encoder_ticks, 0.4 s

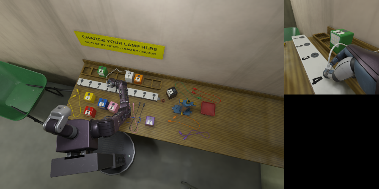R joints 24 17 -10 67 67 -58 -17, 549 -112 59, -10 61 -79, 96 26 8, 1, tips 15 30 104, 13 50 105, 6 37 53, -9 36 47, -18 35 43. Torso joints 815. Base. Camera -120 -359 1387, 37 -4 -93, -13 -99 -1
2321,2246,1938,2806,2813,1388,1857,1,15,30,104,13,50,105,6,37,53,-9,36,47,-18,35,43,815,0,0,2048

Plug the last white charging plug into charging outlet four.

2307,2238,1946,2788,2830,1415,1802,0,15,54,93,18,24,92,6,37,53,-9,37,47,-18,35,43,814,0,0,2048
